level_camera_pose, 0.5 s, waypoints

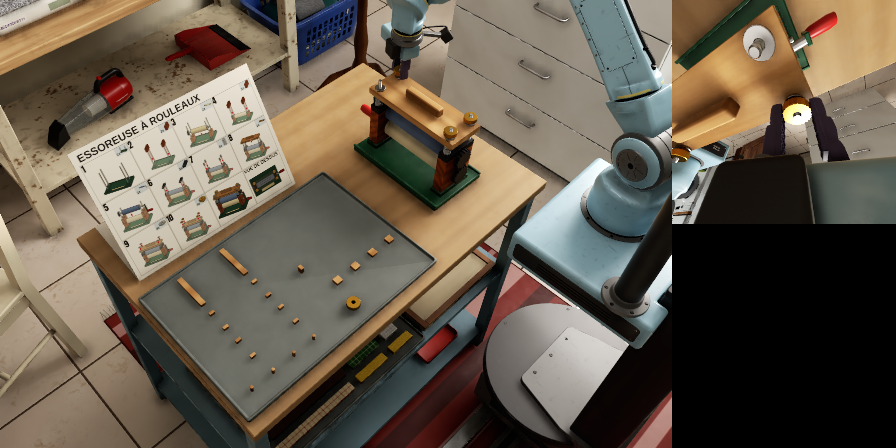R 154 960 1207, 0 100 0, -44 0 90, 26. Base. Camera 1168, 0 78 62, 100 0 0
R539740552500600500456500590026 B500500500

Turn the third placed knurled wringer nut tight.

R535740552500600500561500580000
